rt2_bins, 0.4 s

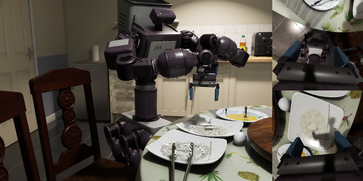R 731 -187 141, 22 -23 -95, -71 -71 1, 94. L 546 41 207, 0 0 -100, 0 -100 0, 94. Camera 1475 -1013 391, -82 53 -19, 54 84 -2

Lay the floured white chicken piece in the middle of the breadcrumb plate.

0 125 127 132 128 128 128 1 128 128 128 128 128 128 0
